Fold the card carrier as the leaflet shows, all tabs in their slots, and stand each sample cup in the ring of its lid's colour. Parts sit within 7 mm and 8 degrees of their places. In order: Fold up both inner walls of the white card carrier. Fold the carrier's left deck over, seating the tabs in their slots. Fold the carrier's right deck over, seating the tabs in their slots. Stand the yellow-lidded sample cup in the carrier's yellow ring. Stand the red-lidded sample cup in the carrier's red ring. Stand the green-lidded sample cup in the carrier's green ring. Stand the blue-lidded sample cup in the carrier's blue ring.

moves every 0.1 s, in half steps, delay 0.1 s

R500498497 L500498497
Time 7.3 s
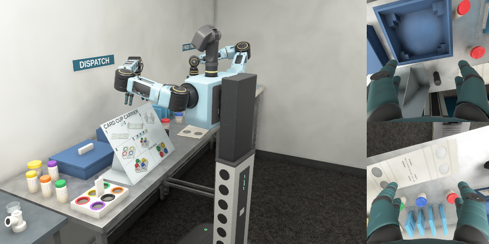C519 R515613711500600500438500421112t519434631i519566631m481566631r481434631e590543704 L431609660500600500562500578111t519566631i519434631m481434631r481566631e431565584

B499498501
B498493502
B496486504
B494479506
B493472509
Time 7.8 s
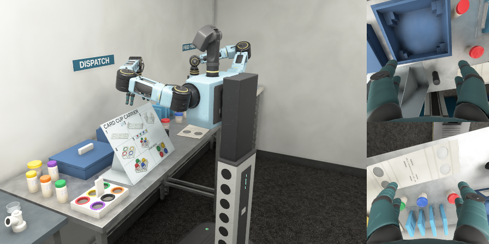C519 R517613712500600500439500421112t519434631i519566631m481566631r481434631e592543706 L433609661500600500561500579111t519566631i519434631m481434631r481566631e434565585

B491465511
B489459512
B488454513
L504500499 B487450515
B486446517
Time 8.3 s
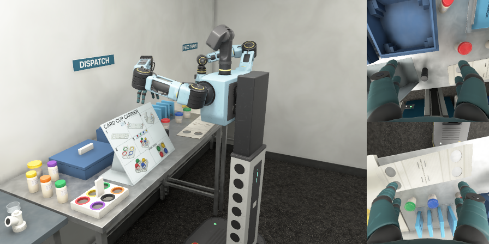C519 R530613725500600500442500418112t519434631i519566631m481566631r481434631e604543721 L449609670500600500558500582111t519566631i519434631m481434631r481566631e451565593

B485442518
B484440519
B484438519
B484436519
B483436519
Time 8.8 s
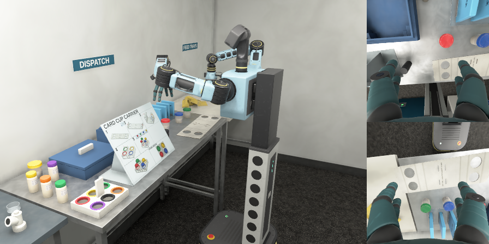C519 R548613745500600500448500414112t519434631i519566631m481566631r481434631e621543745 L470609684500600500552500586111t519566631i519434631m481434631r481566631e477565607

R502500499 B483437519
B484438519
B485439519
B485442518
B486446516
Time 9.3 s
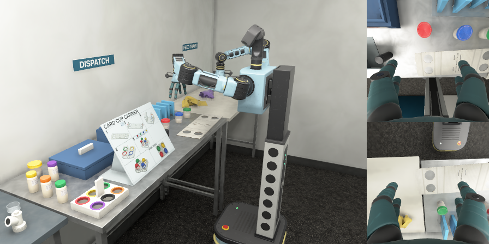C519 R565613767500600500455500411112t519434631i519566631m481566631r481434631e638543773 L492609701500600500545500589111t519566631i519434631m481434631r481566631e505565625

B487451515
B488456514
B489461512
B491467510
B493473508
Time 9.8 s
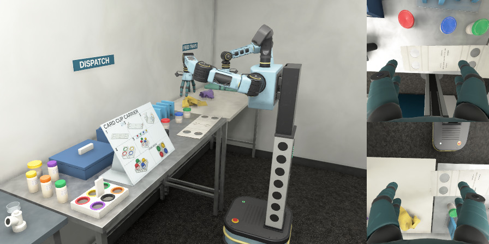C519 R576613784500600500460500409112t519434631i519566631m481566631r481434631e649543795 L507609714500600500540500591111t519566631i519434631m481434631r481566631e525565639

B495479506
B496486504
hold
hold
hold
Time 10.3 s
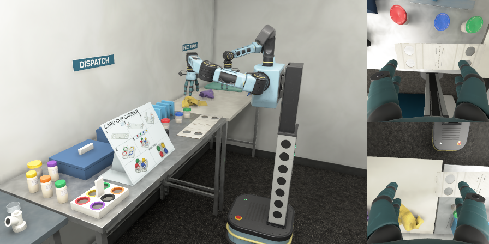C519 R580614789500600500461500408112t519434631i519566631m481566631r481434631e653543803 L512609718500600499539501592111t519566631i519434631m481434631r481566631e532565645

hold
hold
hold
hold
hold
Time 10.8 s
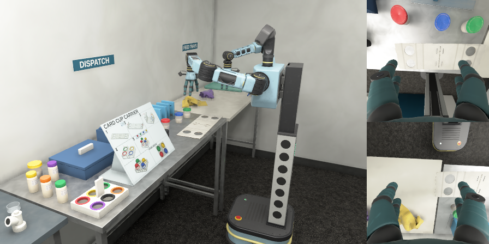C519 R580614789500600500461500408112t519434631i519566631m481566631r481434631e654543803 L512609718500600500539500592111t519566631i519434631m481434631r481566631e532565645

hold
hold
hold
hold
hold
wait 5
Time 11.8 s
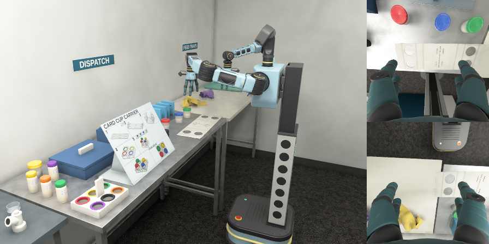C519 R580613789500600500461500408112t519434631i519566631m481566631r481434631e654543803 L512609718500600500539500592111t519566631i519434631m481434631r481566631e532565645

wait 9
Rt500508500i500492500m500492500r500508500 L500506483502500499500t500492500i500508500m500508500r500492500
Rt500512500i500488500m500488500r500512500 L499516466t500488500i500512500m500512500r500488500
Rt500511500i500489500m500489500r500511500 L496530441506500498500t500488500i500512500m500512500r500488500
Rt500511499i500490499m500490499r500510499 L494540421507500497500t500489500i500511500m500511500r500489500
Rt500511500i500489500m500489500r500511500 L492552402509500496500t500489500i500511500m500511500r500489500
Rt500511494i500489497m500489497r500511497 L492558389509500496500t500489494i500511496m500511496r500489496
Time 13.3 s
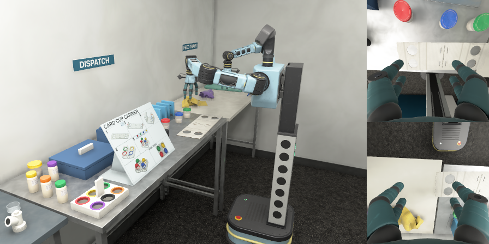C519 R580614789500600500461500408090t519448631i519553631m481553631r481447631e654543803 L511614709501600503539497592089t519552631i519447631m481447631r481553631e531568634

Rt500513487i500488490m500488490r500512490 L490560385509500496500t500489488i500511491m500511491r500489491
Rt500516483i500486485m500486485r500514485 L490560385509500494500t500484483i500515485m500515485r500485485
Rt500513485i500485483m500485483r500515483 L492556395507500495500t500486486i500515484m500515484r500485484
Rt500509490i500488487m500488487r500512487 L494550405507500495500t500489490i500512487m500512487r500488487
Rt500503496i500492491m500492491r500508491 L496540426t500497496i500508491m500508491r500492491
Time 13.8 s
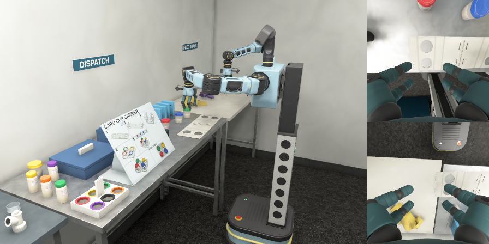C519 R580613789500600500461500408052t519468617i519536621m481536621r481464621e654543803 L509626687504599510539490592052t519533618i519464622m481464622r481536621e536576609

Rt500502498i500497496m500497496r500503496 L498528447504500498500t500498497i500503496m500503496r500497496
Ri500499500m500499500r500501500 L499514472i500502497m500502497r500498497
Rt500503498i500496499m500496499r500504499 L500506489t500497498i500504498m500504498r500496498
Rt500501500i500499500m500499500r500501500 Lt500499500i500501500m500501500r500499500
Rt500502499i500496498m500496498r500504498 Lt500501500i500499500m500499500r500501500
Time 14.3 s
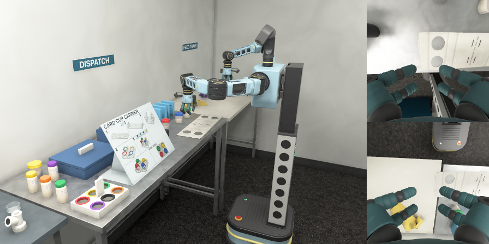C519 R580613789500600500461500408035t519475610i519526611m481526611r481474611e653543803 L507634674505599513539486591034t519525610i519475610m481475610r481525610e542579599

Rt500499500i500501499m500501499r500499499 Lt500501500i500499500m500499500r500501500
Rt500499500
hold
R504498498 L504498498
R506498498 L504496498
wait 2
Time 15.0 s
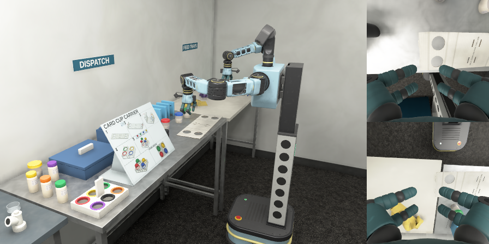C519 R580613789500600500461500408034t519475609i519525610m481525610r481475610e654543803 L507633674505599513539486591034t519525610i519475610m481475610r481525610e542579599

hold
hold
R503498501
R503498507499504503500
R506496519498508505500
R511496532497516508500
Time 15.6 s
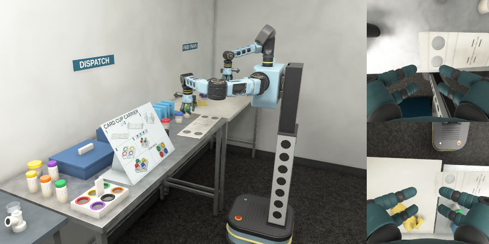C519 R580613789499600499460499408034t519475609i519525610m481525610r481475610e654543803 L507633674505599513539486591034t519525610i519475610m481475610r481525610e542579599

R516496545495522509500e540526508
R520500554491526510500e547536509
R521506558488528513500
R520516554483528516500e552570516
R514528544480526515500e540580518
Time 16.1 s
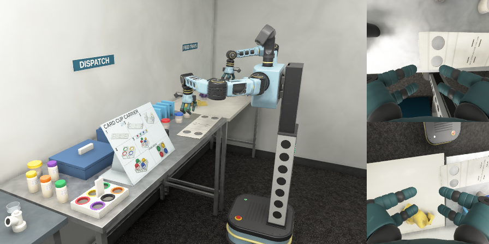C519 R583613800490599493444489418034t519475609i519525610m481525610r481475610e664551805 L507633674505599513539486591034t519525610i519475610m481475610r481525610e542579599

R504540531477522513500e528592521
R490550513476516510500e505598524
R473554492475508508500e485602526 Le496494502
R456556471477498507500e461600527
R442552452482490503500
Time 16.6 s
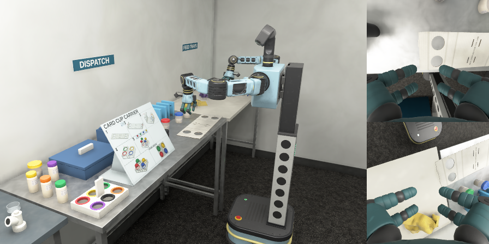C519 R581623804479595476436468430034t519475609i519525610m481525610r481475610e669572810 L508633674505599513539486591034t519525610i519475610m481475610r481525610e542579599

R433546441489484500500e423592523
R430536433497478499500e410556517
R430524433506474498500e406512514
R436516438513474495500e405488510
R445510449517476495500e409480505
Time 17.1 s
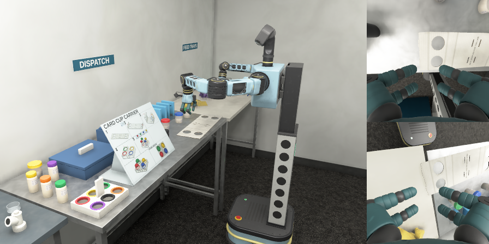C519 R565633791485593468447465423034t519475609i519525610m481525610r481475610e652588814 L507633674505599513539486591034t519525610i519475610m481475610r481525610e542578599

R456504460521478494500e416476500
R465500473524480495500e428470497
R472498483522484495500e442470495
R479496491520488496500e457472494 Le499498503
R487496494514492498500e467478494
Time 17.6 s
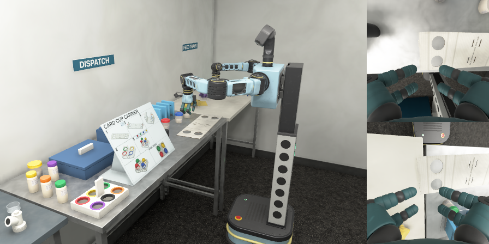C519 R556634784493598482459481411034t519475609i519525610m481525610r481475610e635582815 L507633674505599513539486591034t519525610i519475610m481475610r481525610e542579599

hold
R500498500504500500500
hold
R502498499500500500500
hold
hold
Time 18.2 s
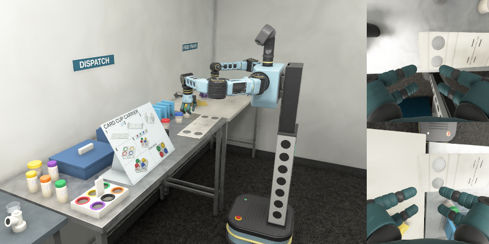C519 R555633784495599487461486409034t519475609i519525610m481525610r481475610e631579814 L508633674505599513539486591034t519525610i519475610m481475610r481525610e542578599

R502512499 L502512499
R502528499 L502528499
R502552499 L502552499
R502568499 L502570499
R502586499 L503588501
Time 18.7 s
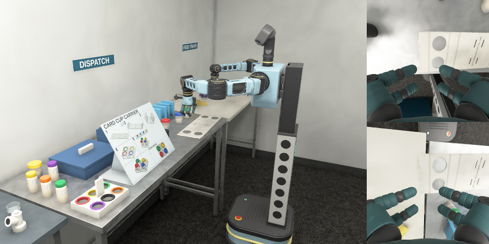C519 R554638784495599487461486409034t519475609i519525610m481525610r481475610e630581814 L507638674505599513539486591034t519525610i519475610m481475610r481525610e541580599

R500598500 L503598501
R502602499 L502602499500500500500
R502598499 L502598499
R501584497 L502586499
R502570499 L502570499
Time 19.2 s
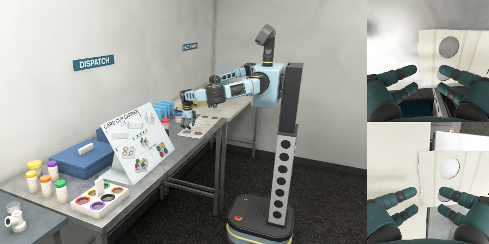C519 R554657784495599487461486409034t519475609i519525610m481525610r481475610e628588813 L507657674506599513539486591034t519525610i519475610m481475610r481525610e540586602

R502548499e490514496 L502548499
R502532499e488506496 L502532499
R504522498 L502522499
R502516499 L502516499
R502510499 L502510499
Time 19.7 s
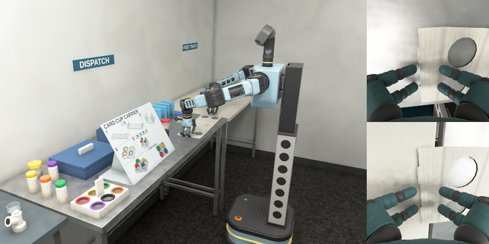C519 R554671784495599487461486409034t519475609i519525610m481525610r481475610e626591812 L507671674506599513539486591034t519525610i519475610m481475610r481525610e539591604

L502506499
R502504499t500499501 Li500499501
Rr500499501 Lm500499501
Lm500498501
Li500498502m500498502
Rr500498502
Rt500498502 L503502501i500497502
R500500494 L504498505m500497502
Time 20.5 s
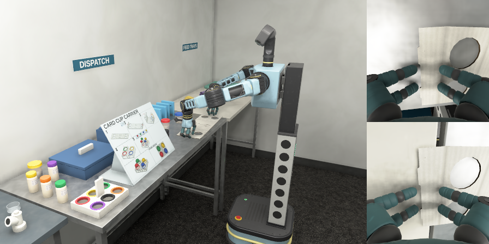C519 R554672784495599487461486409034t519475609i519525610m481525610r481475609e626592812 L507672674505599512539486591033t519525610i519476609m481476609r481525610e539591604

R497496488 L506496509i500497502
R496496484 L509496511m500498502
R497498486 L509496511
R497498488 L506498510
L505498507
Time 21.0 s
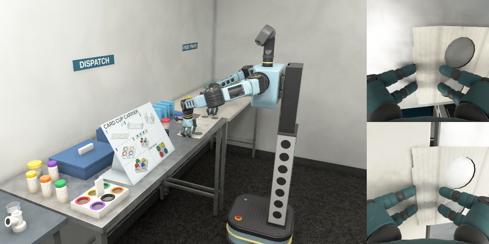C519 R553672782495599487461486409036t519474611i519525610m481525610r481474611e625592812 L508672676506599513539486591035t519525610i519474610m481474611r481525610e539591605

R500500494 Li500500499
R500500496t500502499i500498499m500498499r500502499 L503500503
Rt500504498i500495498m500495498r500506498 Lm500500499
Rt500506497i500492496m500492496r500509496 Lm500501499
Rt500504498i500494497m500494497r500507497 Li500500499
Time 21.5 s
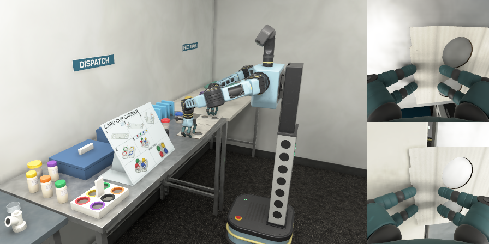C519 R553671781495599487461486409032t519475610i519523609m481523609r481475610e624592812 L509671677506599513539486591035t519525610i519474610m481473611r481525610e539591605

Ri500497499m500497499r500505497
Rt500501499i500501501m500501501r500503499 Lm500501499
Ri500502502m500502502r500501500 L503500501i500501499
Ri500503502m500503502 L503498501500502500500
R500500496t500501500
R500498496r500501500 L503494503m500501499
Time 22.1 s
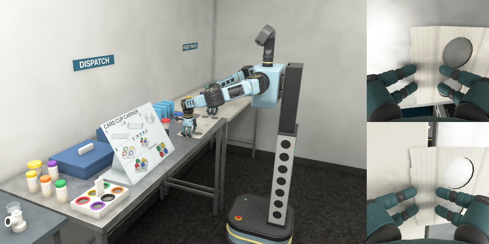C519 R553672781495599487461486409029t519475609i519520608m481520608r481475610e625592812 L508671676506599512539486591035t519525610i519474610m481474610r481525610e539591605

R500496494t500501500 L504492505
R499492492i500501500m500501500 L505490507
R498490490t500501499 L505490507m500501498
R497488488i500501500m500501500r500502499 L506488509i500502498m500502498e496492506
R497488486 L507488512e495492509
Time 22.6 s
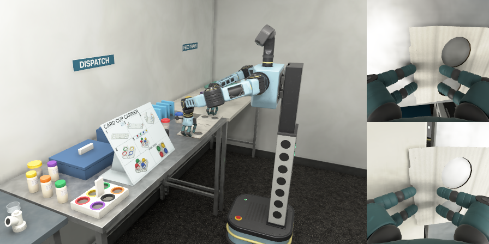C519 R553671781495599487461486409032t519474611i519522609m481522609r481474611e625592812 L509670677506599512539487591035t519525610i519473611m481473611r481525610e539591605

R496486484 L508486514m500503497e495494509
R495486483t500503498i500499500m500499500r500504498 L510486515e495496509
R494486481t500505497i500497499m500497499r500507496 L512486519i500504496m500504496
R493486477t500508495i500494497m500494497r500510494 L513486521i500505495m500505495
R492486475t500510494i500492496m500492496r500514492 L513488523i500506494m500506494
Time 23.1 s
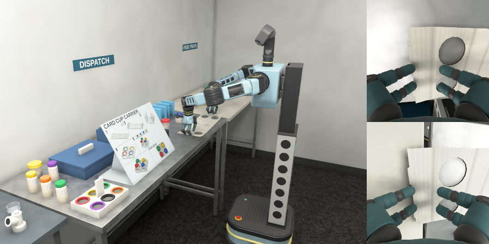C519 R553668780495599488461487409033t519472612i519522609m481522609r481472612e624590812 L509667678505599512539487591037t519525610i519472612m481472612r481525610e538589606

R489488474t500509494i500495497m500495497r500512493 L512490523
R489494472t500505497i500501500m500501500r500507496 L512496525i500505494m500505494
R489500472i500503502m500503502 L512502523i500503497m500503497
R489502472t500501501i500504502m500504502r500503500 L510504520
R491506473t500500502i500505503m500505503r500501501 L509502516i500499502m500499502
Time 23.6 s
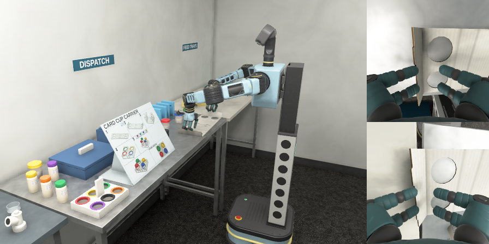C519 R551664777495599488461487409024t519476608i519517606m481517606r481476608e622589811 L511664682505599512539487591030t519525610i519478605m481478605r481525610e537588608

R491508473i500505502m500505502 L508502514i500498503m500498503
R492510475t500499502r500500502 L508502514i500497504m500497504
R494512479i500503501m500503501 L507504512i500496504m500496504
R496514484r500499502 L507506512i500496505m500496505
R497514488i500502501m500502501r500498502 L506506510i500496505m500496505
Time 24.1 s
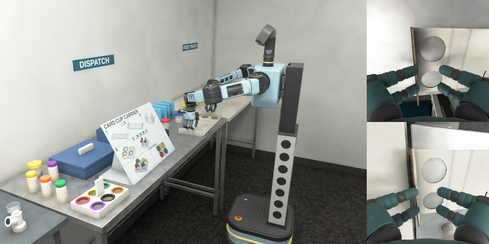C519 R549663772495599488461487409029t519478607i519523609m481523609r481477607e619589810 L512663685505599512539487591031t519525610i519478606m481478606r481525610e536588610

Rt500497502 Li500495505m500495505
R500512496 L504508505i500495505m500495505
Li500494505m500494505
Li500494505m500494505
Lm500494505
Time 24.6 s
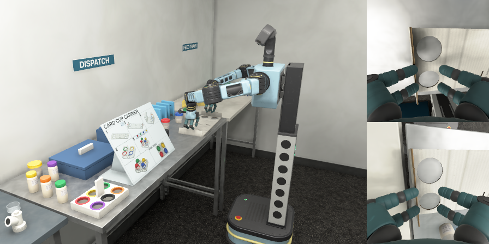C519 R549663771495599488461487409030t519478607i519524610m481524610r481478607e618590809 L513663686505599512539487591032t519525610i519476609m481476608r481525610e536588611

Li500494505m500494505
R502512499 Lm500494505
Li500493504
R502510499i500501500m500501500 L500510500i500493504m500493504
R502500499t500496503r500497503 L500502500m500493504
R502488499i500502501m500502501r500496503 L502492499i500493504m500493504
R503476501t500495504r500496504 L500482496
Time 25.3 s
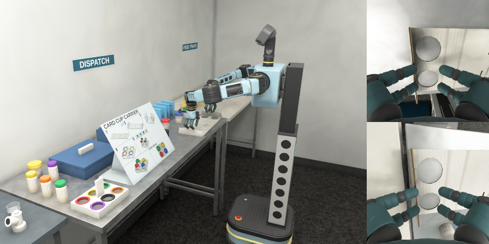C519 R549663771495599488461487409031t519478608i519525610m481525610r481478608e618590809 L513662687505599512539487591034t519525610i519475610m481475610r481525610e535588611

R503468501t500497502r500497502 L500474496
R505466502i500501501m500501501 L500468494i500502498m500501498
R506470504 L502470495i500503497m500503497
R503482503 L502480495i500504497m500503497
R501490502 L501490497i500502498m500502498
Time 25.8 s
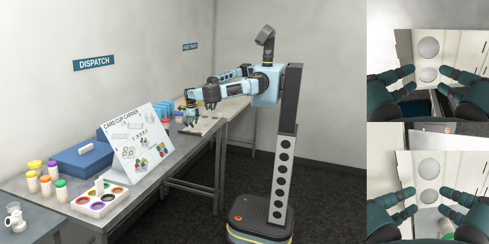C519 R549657771494599487461486409037t519473611i519526611m481526611r481474611e620588811 L513657686505599512539486591036t519525610i519472612m481472612r481525610e536586609

L500496500
R502498499
hold
hold
R498504490504500498500t500491508i500511509m500511509r500488509 L500500494506500498500t500511509i500488510m500488510r500513510
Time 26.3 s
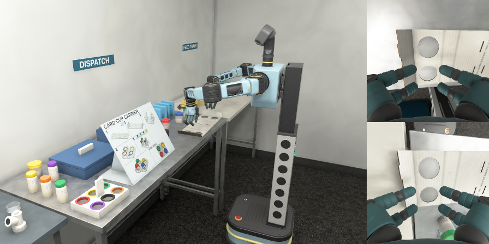C519 R549656772495599487461486409037t519473611i519527611m481527611r481473611e620587811 L512656686506599512539486591034t519525610i519474610m481474610r481525610e536586609

R494508479507500497500 L497500488511500495500r500512510
R485514463513500495500t500491507 L492502480519500492500t500509507r500511508
R480518450519500492500r500496503 L489502474524500490500t500505503i500495503
R476526441522500491500i500502501m500502501 L488502470530500488500t500502502m500498501
R476532441522500491500 L487504468532500487500r500501501
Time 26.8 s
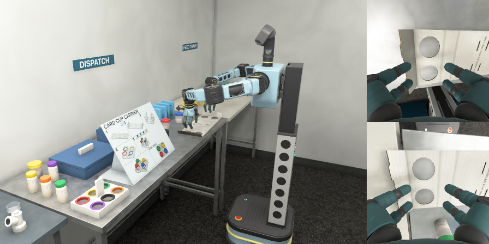C519 R547658766498600494461494408058t519463620i519537620m481537620r481462620e613588807 L511656683510597522539476589057t519537619i519463620m481463620r481537619e539587604

R483540457516500496500 L488510470532500487500
R492544475508500499500e465514471 L491518478528500489500
R498538490 L497522486520500492500
R501530497 L500522496513500495500
R503524501 L504516505507498497500
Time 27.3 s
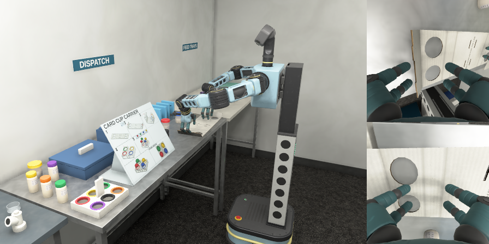C519 R543667758502600505461506408060t519462620i519538620m481538620r481462620e601591799 L509659678519588543535453581059t519538620i519462620m481462620r481538620e544590596

R503520501 L507508512
L510498515
L509494516
L506492515
L506492515
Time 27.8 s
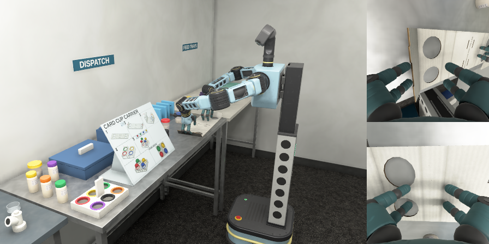C519 R543669757501600504461504408059t519462620i519537619m481537619r481462620e601592799 L510660680520587546534450580059t519538620i519462620m481462620r481538620e544591597

R503510503i500502502m500502502 L506492515
L507494517
Ri500503502m500503502 L510498520e490494513
Ri500503502 L512500525
L514502529
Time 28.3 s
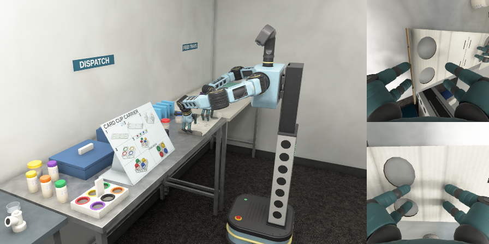C519 R543669757501600503461504408058t519462620i519537619m481537619r481462620e601592799 L511659683520587546534450580060t519538620i519461620m481461620r481538620e543591598

Ri500503502m500504502 L515504531i500501501m500501501
Ri500504503 L515508533m500502501
L515510533i500502500
L513514532i500504500m500504500
Rm500505502 L511516528
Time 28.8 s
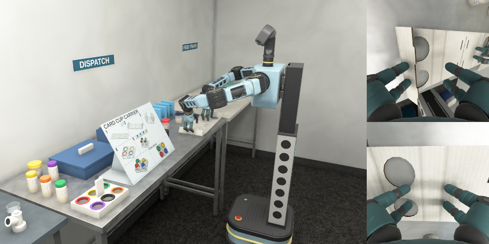C519 R543669757501600503461503408058t519462620i519537620m481537620r481462620e601592799 L514660689519587545534451580062t519538620i519459621m481459621r481538620e541591601

Ri500505502 L508518520i500505500m500506499
Rm500505502 L507520512
Ri500505502 L505516507i500503500
Rm500505501 L504512505m500501500
Ri500505502 L502508504i500501500m500498500
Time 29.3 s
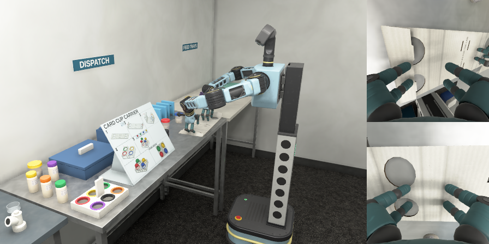C519 R543669758501600503461503408059t519462620i519537620m481537620r481462620e601592799 L515664693519587545534451580058t519538620i519463620m481464620r481538620e540593604

hold
Li500499500
Ri500505502m500505501 Lm500497501
Li500498501m500496501
L500502500
L499492498i500497501m500496501
L497484493m500495501
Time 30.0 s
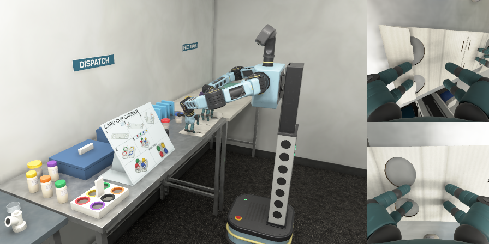C519 R543669758501600503461503408060t519462620i519538620m481538620r481462620e601592799 L515664693519587545534451580057t519538620i519464620m481464620r481538620e540593604

L492480480i500497500
L486486467i500497500
L483494457
L483504457m500501500
L487514468m500502500
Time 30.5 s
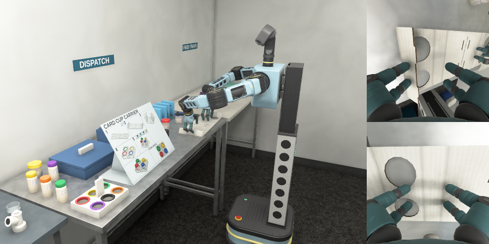C519 R543669758501600503461503408060t519462620i519538620m481538620r481462620e601592799 L513661687519587546534450580060t519538620i519461620m481460621r481538620e541591601

L493524483i500501500
L500524500
L504518509
L505508513
L505502513
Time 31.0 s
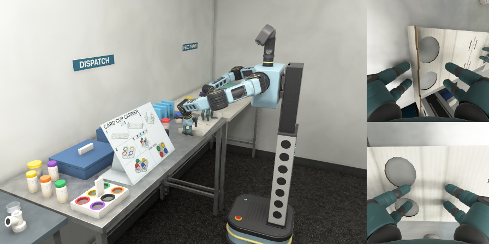C519 R543669758501600503461503408060t519462620i519538620m481538620r481462620e601592799 L512665685520587546534450580060t519538620i519461620m481461621r481538620e542593600

L505500511
Lm500501500
hold
Li500502500
Lm500502500
